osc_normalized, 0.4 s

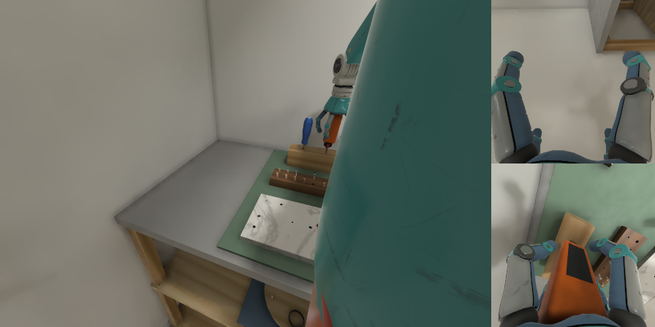R 183 -778 161, 2 -1 -100, 20 98 0, 66, tips 0 -40 123, 39 0 123, 0 40 123, -40 0 123. L 417 69 113, 70 -72 2, -49 -50 -71, 126, tips 0 86 115, 86 0 115, 0 -86 115, -86 0 115. Base. Head -59 30. Camera 122 -78 400, 44 -74 -50, -86 -51 0

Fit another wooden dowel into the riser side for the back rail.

[-0.003, 0.001, 0.320, 0.000, 0.000, 0.000, -0.04, 0.000, 0.000, 0.000, 0.000, 0.000, 0.000, 0.000, 0.000, 0.000, 0.000, 0.000, 0.000, 0.000, 0.000, 0.000, 0.000, 0.000, 0.000, -1.00, 0.000, 0.000, 0.000, 0.000, 0.000, 0.000, 0.000, 0.000, 0.000, 0.000, 0.000, 0.000, 0.000, 0.000, 0.000, 0.000, 0.000]
